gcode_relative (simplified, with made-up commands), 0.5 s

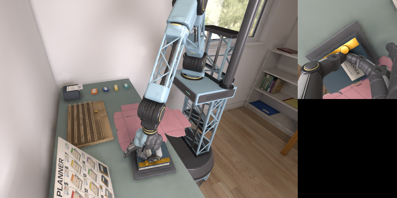R 551 427 85, 3 -4 -100, 72 -69 4, 0, tips 0 -15 174, 30 95 176, 0 7 174, -30 95 176. Base. Camera 729 864 717, -31 -77 -55, -93 35 3

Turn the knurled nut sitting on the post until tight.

G91 G1 X1.3 Y-0.3 Z0.1 A0.0 B0.2 C-27.2 S2.8
M100 (thumb) 0.0 -6.9 3.9
M100 (index) 0.0 29.6 -19.3
M100 (middle) 0.0 10.2 5.4
M100 (ring) 0.0 29.6 -19.5
